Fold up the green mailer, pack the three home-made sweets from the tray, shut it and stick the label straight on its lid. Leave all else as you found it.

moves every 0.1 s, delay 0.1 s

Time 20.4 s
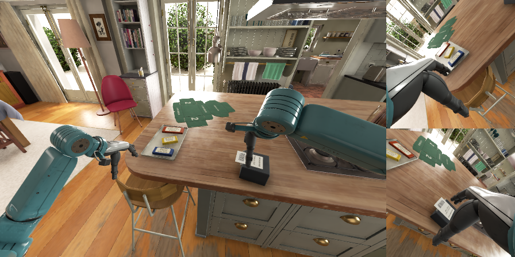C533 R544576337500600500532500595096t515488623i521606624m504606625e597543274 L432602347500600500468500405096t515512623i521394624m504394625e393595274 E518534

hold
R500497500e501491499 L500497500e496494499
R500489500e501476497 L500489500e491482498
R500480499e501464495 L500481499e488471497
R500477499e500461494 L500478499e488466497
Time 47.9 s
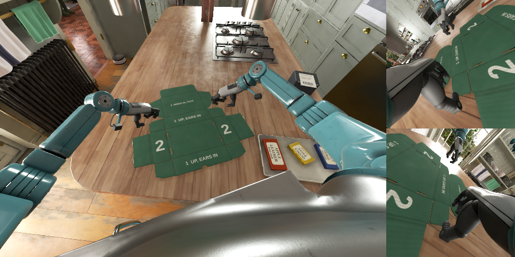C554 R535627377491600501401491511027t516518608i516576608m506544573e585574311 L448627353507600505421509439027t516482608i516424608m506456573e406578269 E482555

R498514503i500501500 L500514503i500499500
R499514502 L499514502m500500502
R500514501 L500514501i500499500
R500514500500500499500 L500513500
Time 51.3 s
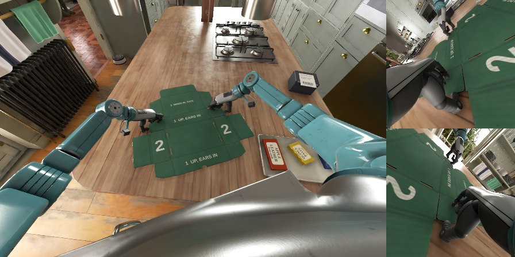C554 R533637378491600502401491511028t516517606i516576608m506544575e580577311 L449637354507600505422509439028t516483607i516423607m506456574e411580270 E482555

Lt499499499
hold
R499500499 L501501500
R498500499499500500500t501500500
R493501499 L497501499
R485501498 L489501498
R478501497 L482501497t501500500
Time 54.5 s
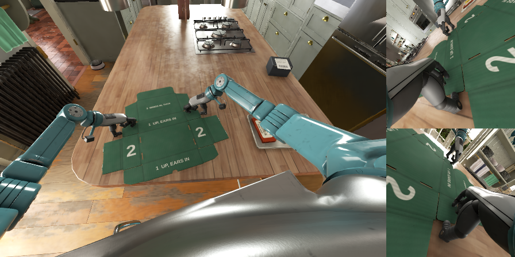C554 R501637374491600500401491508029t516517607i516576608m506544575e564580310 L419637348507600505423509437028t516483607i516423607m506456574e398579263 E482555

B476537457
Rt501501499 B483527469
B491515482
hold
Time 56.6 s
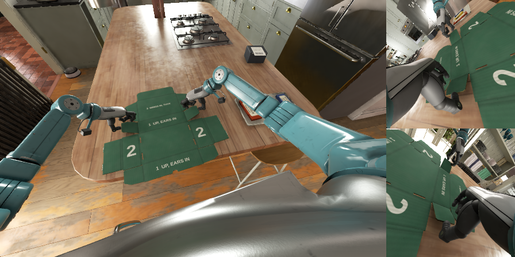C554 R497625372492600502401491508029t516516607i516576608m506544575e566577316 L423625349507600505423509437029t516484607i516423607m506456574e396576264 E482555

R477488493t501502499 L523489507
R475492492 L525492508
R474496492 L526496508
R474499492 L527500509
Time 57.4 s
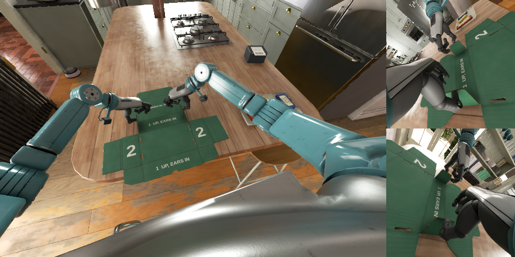C554 R479621367492600502401492515027t517518606i516576608m506544575e557579315 L441621355506600505428508431027t517482606i516423607m506456574e404577268 E482555

R485516498500519501500 L514516507501480500500
R487517499501519502500t500499500 L511517506501481499500
R490516500501519502500 L508516506502481499500
R493515499501518502500 L506516504503482499500t499501500
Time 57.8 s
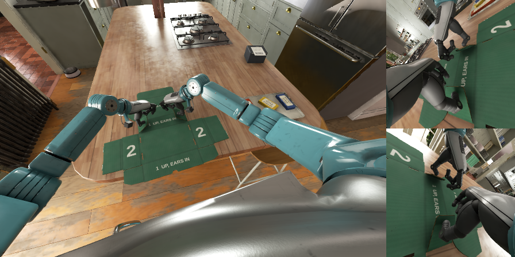C554 R473628366491600504409490541029t517517607i516576608m506544575e555585311 L446628358505600508450509414028t517483607i516423607m506456574e408583266 E482555

R495514500502517502500t499500500 L505514503503483499500
R497513500502513502500 L502512502503487499500
R498508500501508502500 L501507501502492499500
R502493501500498501500 L498494499500502500500e492495500
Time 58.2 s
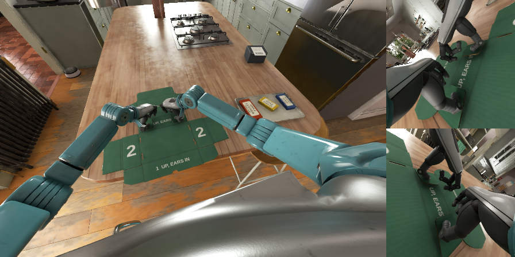C554 R471633366490599508420487558029t516517607i516576608m506544575e554589307 L448633359504599512468513406029t516484607i516423607m506456574e411587264 E482555

R506478501500489499500 L494478497499511500500
R513469503500484498500 L487469495498516501500
R518469504499483498500 L484469493498517501500t501500500
R517470504498483498500 L484471493498517501500
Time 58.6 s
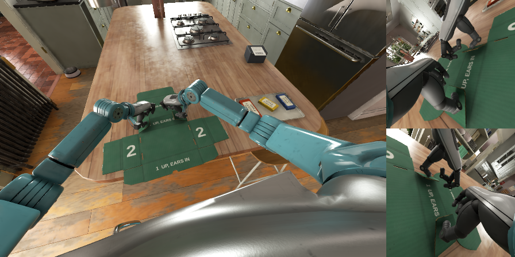C554 R473626367490599507414488549029t515517607i516576608m506544575e557585310 L446626358505599511458512410029t516484607i516423607m506456574e405582265 E482555

R516474502498483498500 L485474492498517501500t500499500
R527483500499486498500 L477482484498515501500
R542491499500489499500 L467491474499512500500
R550497496500490500500e539494496 L462497468499510500500
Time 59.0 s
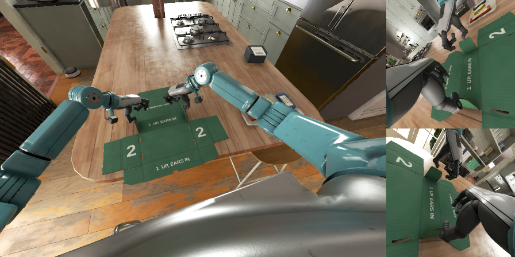C554 R484615367492600503404491526029t515517607i516576608m506544575e567578314 L436615352506600507436509423028t516483607i516423607m506456574e395575262 E482555

R550499495500490500500 L462500466500510500500
R549504492499490500500 L465504465500510500500
R548508489499490500500 L468508463499510500500
R546512484499490500500 L472512461499510500500
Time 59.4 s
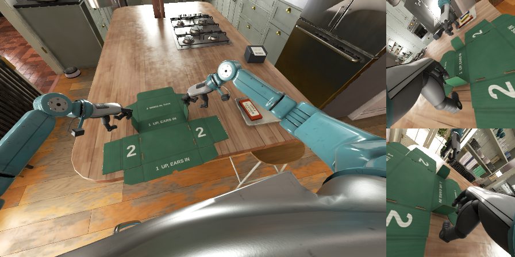C554 R505615364491600502401491512029t515517607i516576608m506544575e583576310 L421616338506600507426509434028t516483607i516423607m506456574e384575249 E482555

R545515482500490499500 L475515459499510499500
R543518480500490499500 L477517459499510500500
R540521481499490500500 L479520461500510500500
R529530486499490500500 L485530471500510500500
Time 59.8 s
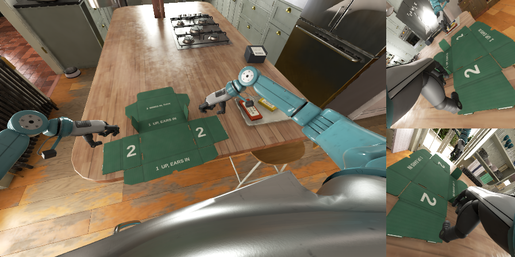C554 R524622357491600501400491498029t515517607i516576608m506544575e595576302 L410622321507600505417509445028t516483607i516423607m506456574e379575236 E482555

R517538492500491500500 L491539483500509500500
R506534497500494499500 L496535494499506500500
R502523500 L499523499
R500511500 L500510500
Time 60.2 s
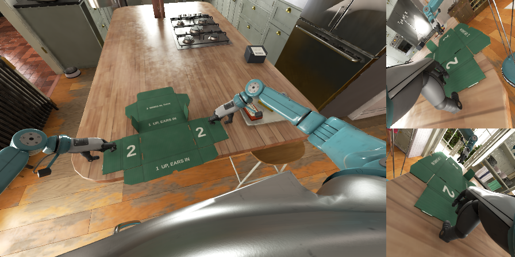C554 R530634353491600499401491488029t515517607i516576608m506544575e594579300 L407635314508600504412509454028t516483607i516423607m506456574e380578234 E482555

R500504499500500500500
R500500500
Rt501500500 L500501500t501501500
hold
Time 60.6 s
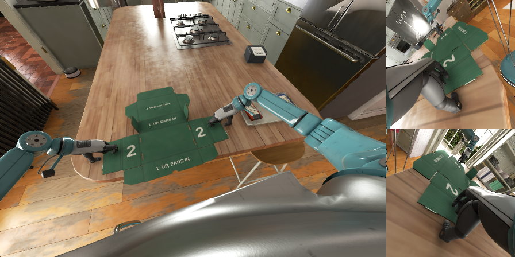C554 R530637353491600499401491487029t516517607i516576608m506544575e593580300 L407637314508600504412509454028t516483606i516423607m506456574e381579235 E482555

hold
L501501500t501501500
R499500500 L502501501
R499501499 L504502501
R497501499 L505502502
R496501498 L506502502
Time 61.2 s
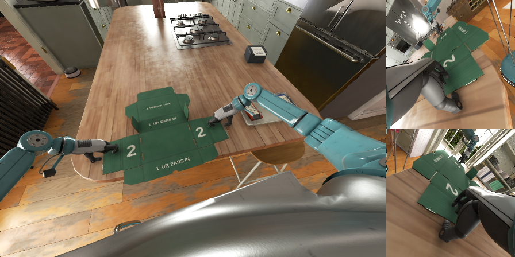C554 R530637353491600499401491487029t516517607i516576608m506544575e593580300 L408637315508600504412508454029t516483607i516423607m506456574e381579236 E482555

R501500501 L498501500
hold
hold
hold
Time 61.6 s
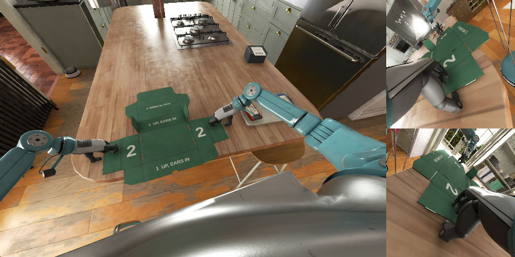C554 R530637353491600499401491487029t516517607i516576608m506544575e593580300 L407637315508600504412509454028t516483607i516423607m506456574e381579235 E482555

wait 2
R499501499499501500500 L500502500
L501502501t500501500
R498501499 L502502501
R496501499 L504502502t500501500
R495501498 L506502502
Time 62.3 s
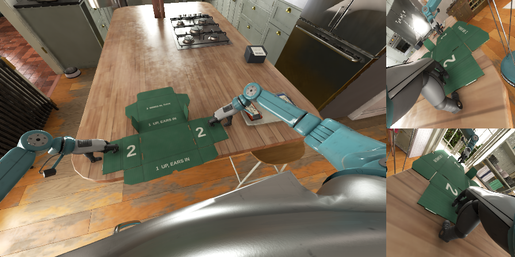C554 R529637353491600499401491488029t516517607i516576608m506544575e593580300 L407637315507600504412508454029t516483607i516423607m506456574e382579236 E482555

R502501501 L499501500t500501500
hold
hold
hold
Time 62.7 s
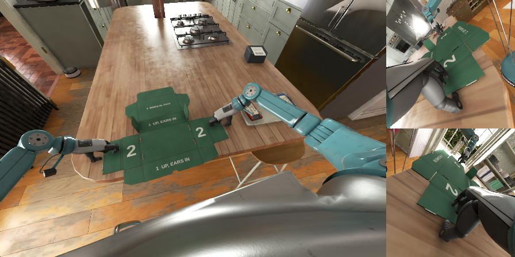C554 R530637353491600499401491488028t516517607i516576608m506544575e593580300 L407637315508600504412509454029t516483607i516423607m506456574e382579236 E482555

Rt499499500
Lt500501500
R499501500 L500502500
R498501499 L501503501501500499500
R497498499 L502500501
R497493499 L503494501
R497487500 L503488501
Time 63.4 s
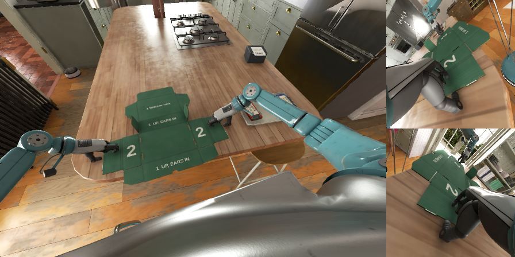C554 R529637353492600498401491488029t515517607i516576608m506544575e593580300 L408637315508600504412509454029t516484607i516423607m506456574e381579235 E482555

R497483499t501500500 L503483501500500500500t500499500
R495482498 L505483501
R493483498 L507483502
R490483498 L509483503
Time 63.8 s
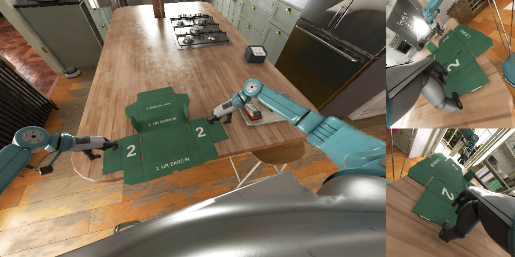C554 R527630352491600499401491488029t516517607i516576608m506544575e594578301 L410630316508600504412509454028t516483607i516423607m506456574e380577235 E482555

R488482496 L512482504
R484483495 L516482505
R481484494 L520484506
R478487493 L522487507
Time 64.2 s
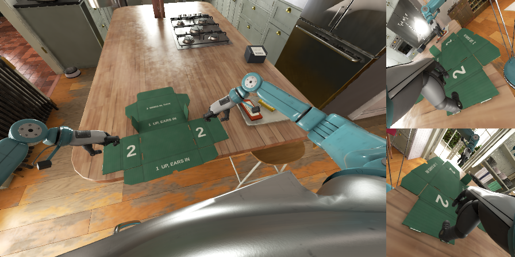C554 R522623351491600499401491488029t516517607i516576608m506544575e593577303 L415623317508600504412509454028t516483607i516423607m506456574e380576238 E482555

R476490492 L524490508
R487496496 L513495505
R508502503 L492502498
R523509507 L476509492
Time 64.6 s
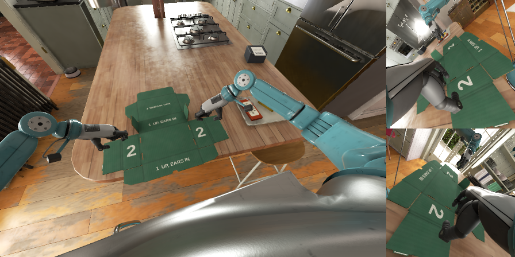C554 R515619348491600498401491488029t516517607i516576608m506544575e592578304 L422619320508600504412509454028t516483607i516423607m506456574e381577239 E482555

R527513508 L473514491
R524516508 L477516492
R520516507 L480516494
R513505504 L487506496
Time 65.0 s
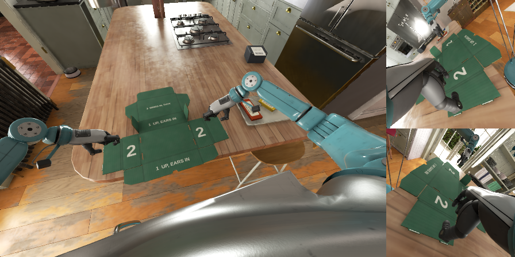C554 R525625352491600498401491488029t516517607i516576608m506544575e595578301 L412625316508600504412509454028t516483607i516423607m506456574e379577235 E482555

R505487501 L495487499
R493477492499503501500 L511478505t499505505i499495505
R480480478495509504500 L529482512499500502500t499510512i499489514
R472487467492513506500 L543489518t499512515i499488516
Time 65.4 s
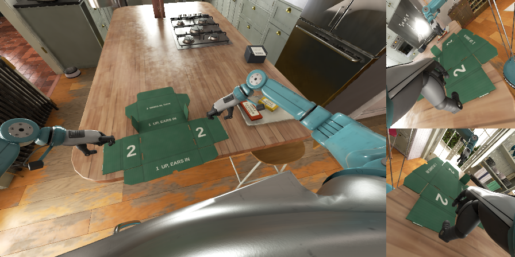C554 R525620350490599498401490491029t516517607i516576608m506544575e598576300 L413621317508600504412509454032t516486610i515420611m506456574e380576238 E482555

R470488464491515507500 L548491521499500502500t498517512i500486511
R470489463491515507500 L548491520499500502500t501517506i501485504e516502530
R470492462491515507500 L547491520499500502500t501513501
R470498462491514507500 L546491520499500502500i500494499
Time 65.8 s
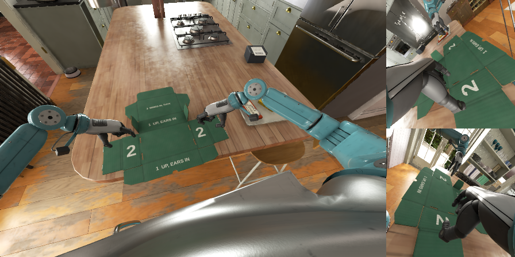C554 R512615335479597489403481514029t516517607i516576608m506544575e601579294 L432617325505600502411505454063t515506624i515399625m506456574e386577250 E482555

R471504461491514507500 L547492520499500502500t500503499
R473510460491515507500 L546497519499500502500
R474513460491515508500 L544507518500500502500
R475516460491515507500 L537521515500500502500
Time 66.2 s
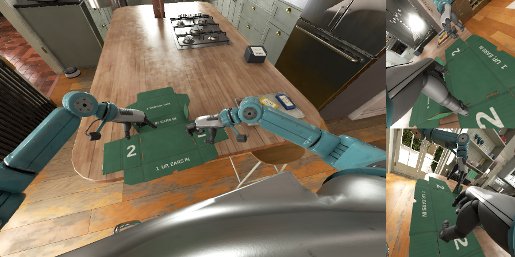C554 R500617318467593483411475537029t516517607i516576608m506544575e601586284 L451615333501600501411502454068t516510623i515399625m506456574e398578263 E482555

R475517460491515507500 L527535510499500502500
R479524467491515507500 L515535505
R486535478491515507500 L506519502500500501500
R494534488493512505500 L501505500
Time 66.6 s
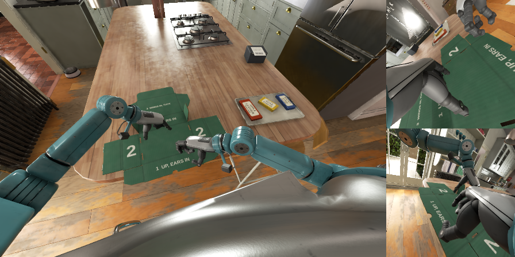C554 R490626303453586479424472558029t516517607i516576608m506544575e595597266 L461627337499600499411499454068t515511623i515399625m506456574e406582266 E482555

R498519495 L500500500
hold
hold
hold
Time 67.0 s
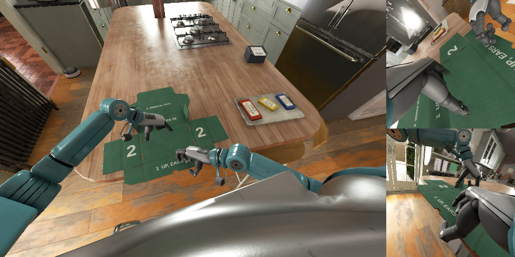C554 R488633301449583480430473566029t516517607i516576608m506544575e594598262 L461628337499600499411499454068t515511623i515399625m506456574e406582266 E482555

hold
Li501497499m500500501
Li502497499m499499515
Lt500501500i504496499m498485536
Li505496499m498453547
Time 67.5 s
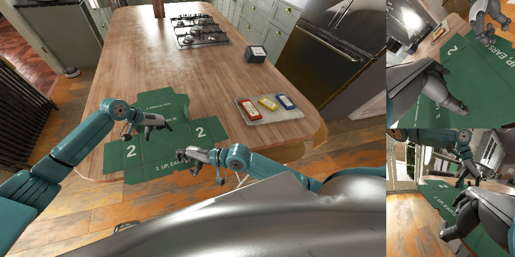C554 R488633301449583480429473565029t516517607i516576608m506544575e594598262 L461628337499600500411499454069t515511623i517398625m505455592e406582266 E482555

Lt500501500m499441534
Lm500460515
Lm500479500
Lm500491499
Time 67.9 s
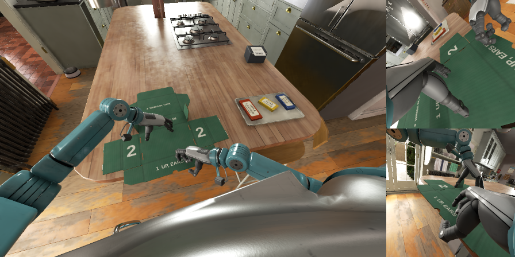C554 R488633301449583480429473565029t516517607i516576608m506544575e594598262 L461628337499600500411499454096t515512623i521397625m504400626e406582266 E482555

hold
Lm500499500
Li498497499m500523498
Li496497499m501551480
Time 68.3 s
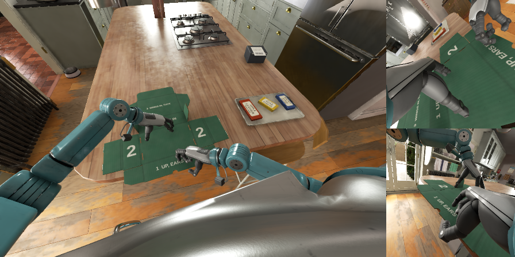C554 R488633301449583480429473565029t516517607i516576608m506544575e594598262 L461628337499600500411499454096t515512623i521397625m504396625e406582266 E482555

Li495498499m501553461
Lm502535458
Lm501513473
hold
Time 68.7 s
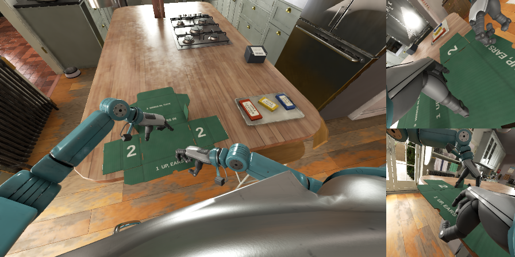C554 R488633301449583480429473565029t516517607i516576608m506544575e594598262 L461628337499600500411499454072t515512623i516394624m506455582e406582266 E482555

Lm500502493
Lt500499500i500501500m500501494
R504492506502496499500 L490498493501500499500t500494502i500506502
R510482513505491496500 L476496482t500489501i500511501
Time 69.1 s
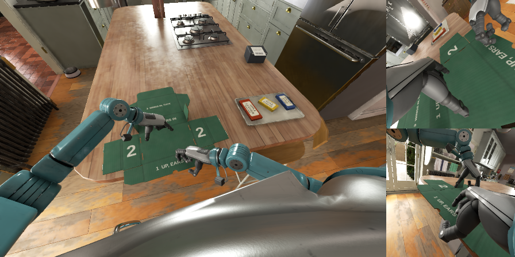C554 R489632302450584479428472564029t516517607i516576608m506544575e595598264 L460627336499600500411499454069t515510624i516396624m506457575e404582265 E482555

R516483522507488494500 L466495476501500498500t500486500i500515498
R522492530508487494500 L464495474t500489498i500512496
R526498535508487494500 L463496477500500498500t500491493i500510489
R527500536507487494500 L462498480500500498500t500489486i501511484
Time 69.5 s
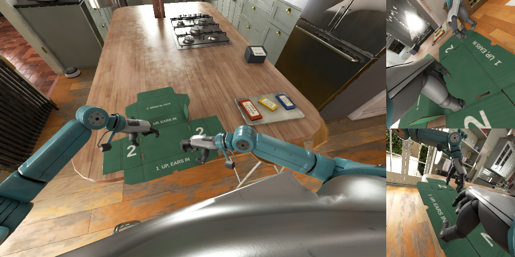C554 R498627313461590481416473546029t516517607i516576608m506544575e602587281 L445625326501600501411502454044t516495622i516414620m506457574e392582253 E482555

R527501535507487494500 L460500483501500498500t500489485i500509487
R526500534507487495500 L458503486501500498500t499496491i500503493
R526500534508487495500 L458504488t499499497i499499500
R527500535508487494500 L458505489500500498500t500497498i500502499m500500499
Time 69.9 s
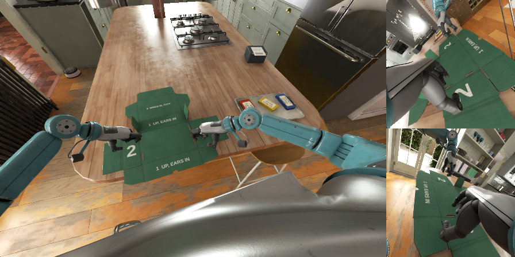C554 R508628326470594484408476530029t516517607i516576608m506544575e604580288 L430626321504600503411505454031t515485609i516423608m506457574e385580244 E482555

R527500535508487494500 L458505490t501498498i500501500m500500501
R526501534508487494500 L457506490500500498500t500498500i500502499m501500500
R526501534508487494500 L463511491501500498500t501500499i500499500m500500501
R526501534508487494500 L470519493t500500499
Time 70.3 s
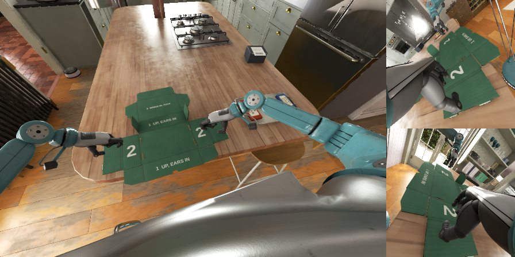C554 R521628343482598491402482507029t516517607i516576608m506544575e601577296 L411629316507600504411508454028t516483608i516424607m506457574e380577236 E482555

R523507530508487493500 L482517495
R518516524507487493500 L493508498500500500500
R512518515505490495500 L500504500
R505514506 L501507501
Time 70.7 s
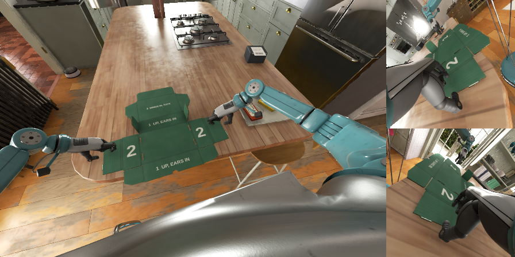C554 R530633353491600498401491488029t516517607i516576608m506544575e595577302 L407633315508600504411509454029t516483607i516423607m506457575e380578235 E482555

R500511501 L501509500
R499510499 L501510500
R498507499 L502507500
R497504499 L503504501
